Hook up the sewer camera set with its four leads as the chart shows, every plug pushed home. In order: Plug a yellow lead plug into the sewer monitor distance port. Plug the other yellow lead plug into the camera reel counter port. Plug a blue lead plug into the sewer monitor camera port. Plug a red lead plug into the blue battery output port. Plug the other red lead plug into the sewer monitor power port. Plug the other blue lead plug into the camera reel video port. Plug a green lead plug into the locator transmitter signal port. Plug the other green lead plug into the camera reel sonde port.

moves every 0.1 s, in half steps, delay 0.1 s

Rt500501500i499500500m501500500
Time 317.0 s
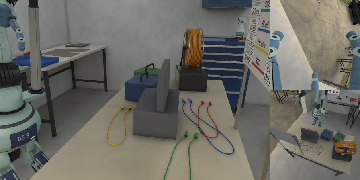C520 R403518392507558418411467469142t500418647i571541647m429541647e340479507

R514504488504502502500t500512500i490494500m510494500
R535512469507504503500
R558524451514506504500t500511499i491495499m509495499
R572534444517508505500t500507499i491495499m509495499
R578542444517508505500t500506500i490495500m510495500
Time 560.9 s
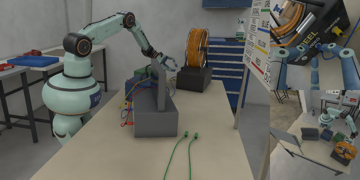C520 R570597628574547451447585501032t500476646i521512647m479512646e483509607

R480456400512480523500
R483472393508480521500
R488482391507480518500
R495488389506480516500
R504488389504480515500
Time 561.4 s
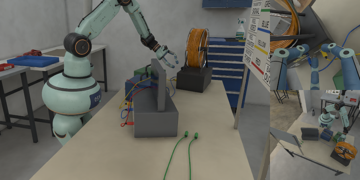C520 R565587602570566472431572497032t500476646i521512647m479512646e479479581

R514486391503480512500
R526482394504480510500
R538480396505480509500
R545478400504480506500
R548476403502478505500
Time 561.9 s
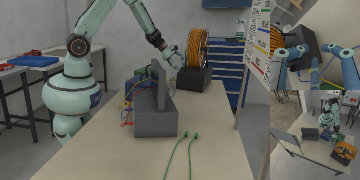C520 R570583573566574489425565486032t500476646i521512647m479512646e477469559

R552474405503478503500
R553472405504478502500
R552474403504476500500
R551474400503476497500
R548476403504476495500
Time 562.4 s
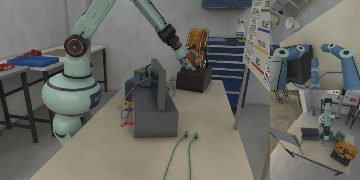C520 R584576547565576506428563472032t500476646i521512647m479512646e479470543

R544476406505476493500
R539480414505478493500
R523488447502488494500
R507496483502496496500
hold
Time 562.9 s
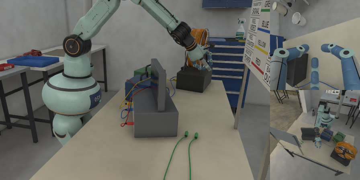C520 R595571525565573521437568461032t500476646i521512647m479512646e484476529

hold
hold
B500497500
B500491500
B499484500
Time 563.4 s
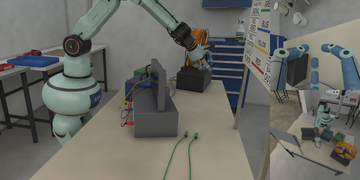C520 R595571525566572522438568461032t500476646i521512647m479512646e484476529

B499478499
B499474499
B500470500
B500467500
B499466499
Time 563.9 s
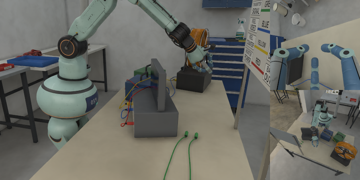C520 R591571513566572522438568461032t500476646i521512647m479512646e480476517

B499467499
B499468499
B499470499
B500473500
B500478500
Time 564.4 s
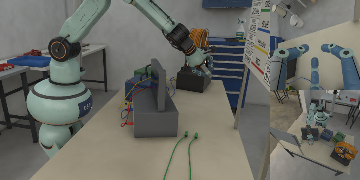C520 R586571494566572521438568462032t500476646i521512647m479512646e475476499

B500484500
B500490500
hold
hold
hold
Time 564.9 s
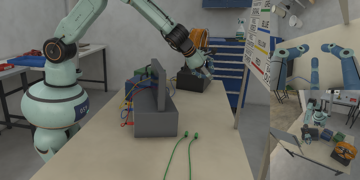C520 R583571487566572522438568462032t500476646i521512647m479512646e473476492

hold
hold
R494512473502492501500
R486524446503486503500
R480534424505480504500
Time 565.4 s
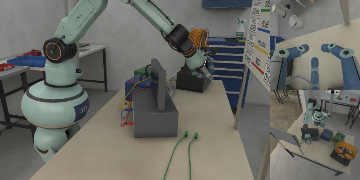C520 R583572485565572523439568460032t500476646i521512647m479511646e473477491

R476538414505476504500
R474542408506476502500
R471544409507476503500
R467544410508476501500
R464546411506476501500
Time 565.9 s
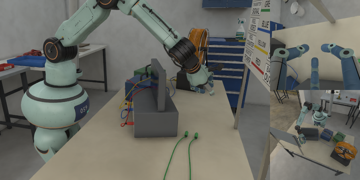C520 R576582463556573540446568451032t500476646i521512647m479511646e478489473

R463548414504476500500
R461550418507478499500
R455554422507478499500
R450560429507478499500
R451568442508478497500
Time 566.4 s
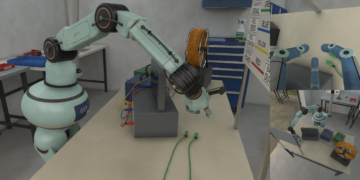C520 R565595440546569556457572445032t500476646i521512647m479511646e479510455

R456574460508480497500
R482566492505488498500
R505552519
R509528519
R505508509
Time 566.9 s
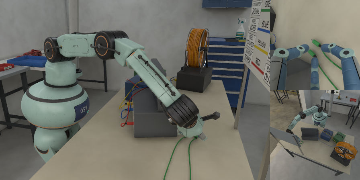C520 R557613433538565565467576444032t500476646i521512647m479512646e479531446

R500500500
hold
R501500503500498500500i499500500m501500500
R512500518500494500500t500504499i494497498m506497498
R521502533500488500500t500500501i499500500m501500500
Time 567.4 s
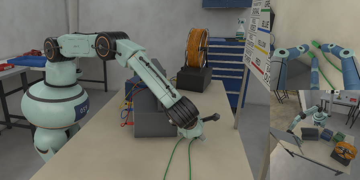C520 R558614434538565565467576444032t500476646i521512647m479512646e479531446

R520506530498486499500t500505498i493496497m506496497
R515510522500488500500t500499501i502501501m498501501
R508512512500492500500
R504516506t500498501
R501518503
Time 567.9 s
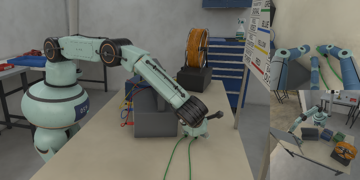C520 R562616441531566569473575440026t500478647i518511646m482510646e483538449

R500524500
R500522500
R500518500
hold
hold
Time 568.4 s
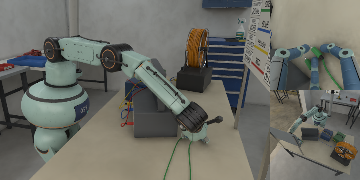C520 R562621441531566569474575440028t500478647i519510646m481510646e483543449

Rm500503501
hold
Rt500505500i496500501m504500501
R502506501
R502508501t500505500i496499500m505499500
Rt500505500i495499500m505499500
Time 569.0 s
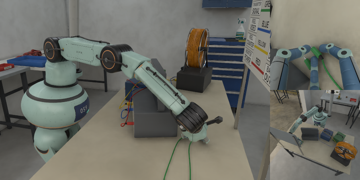C520 R562621441531566569473575440022t500481647i517508647m483508647e483543449

R499508502t500503500i497500500m503501500
Rt500503498i495499498m505500498
R499508502t500505497i492498496m508498496
Rt500506497i490498496m509498496
R502506501
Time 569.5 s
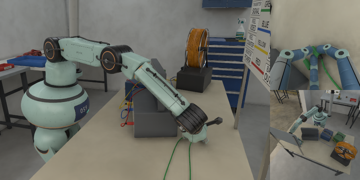C520 R562622441531566569473575440011t500487645i513504645m487504645e483544449

R502506501
hold
Ri492500497
R499504502
R499494502
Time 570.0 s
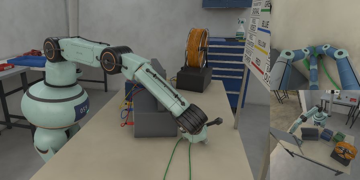C520 R562622441531566569474575440009t500488645i512503645m487503645e483545449

R499484502m509500497
R502474501t500502499i492499496m509499496
R500468500i492498496
R500460500
R500454500m510498496
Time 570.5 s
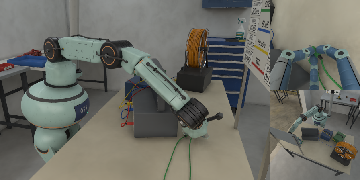C520 R562616441531566569473575440008t500490644i513504645m488504645e483539449

R500470500i491498496
R500490500
Rt500501500
Rt499500500m510498495
R503498503499502502500
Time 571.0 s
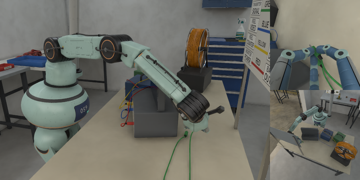C520 R562611441531566569473575440008t500490644i513504645m488504645e483534450

R520490519498512506500
R538482538494522508500i491499496m510499495
R550478552492528509500
R553474560491530511500
R551476563491532511500
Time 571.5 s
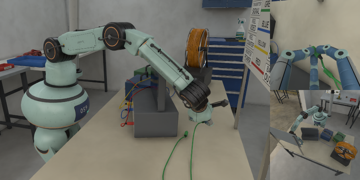C520 R571607450538571560458570443008t500490644i513504645m488504645e485523456

R548482566492534509500
R546488570492536508500
R545492573491536507500
R541496576491536505500
R539498577492536503500i490499496
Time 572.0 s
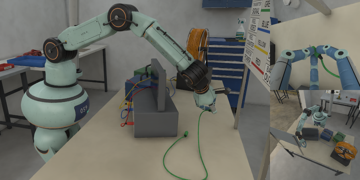C520 R584604469548578540436562455008t500490644i513504645m488504645e488507472

R533500575492534503500
R529500569493532501500
R517500542496520500500
R504500515498506499500
hold
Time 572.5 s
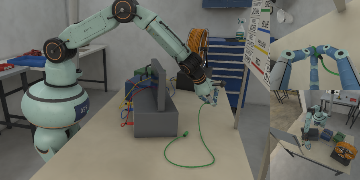C520 R591604484554581522425559470008t500490644i513504645m488504645e490500487

hold
hold
B500501500
Rt500499500m511499495 B498503500
B496507500
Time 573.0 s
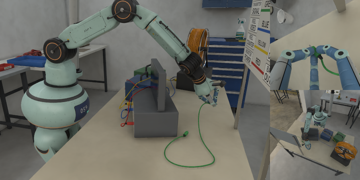C520 R591604484555581522425559470008t500490644i513504645m488504645e490500488

B493512500
Rt500502499i492498496m508498496 B490517500
B488521500
B486524500
B483527500
